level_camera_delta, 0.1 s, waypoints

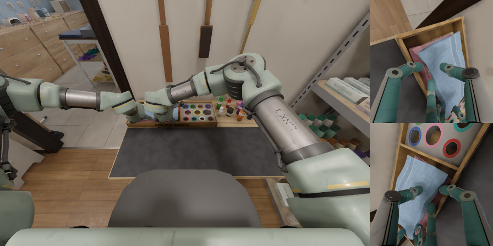R -93 479 462, 3 86 52, -13 51 -85, 39, tips 0 -28 147, 24 14 147, -24 14 147. L -231 478 462, -5 85 53, -20 -53 82, 40, tips 0 28 147, 24 -14 147, -24 -14 147. Base. Head 0 49. Camera 540, 0 75 66, 100 0 0

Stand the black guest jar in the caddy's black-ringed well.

R500495495499500500501t500499500i500500500m500500500 L500496496499501500501t500500500i500500500m500500500 B500501500
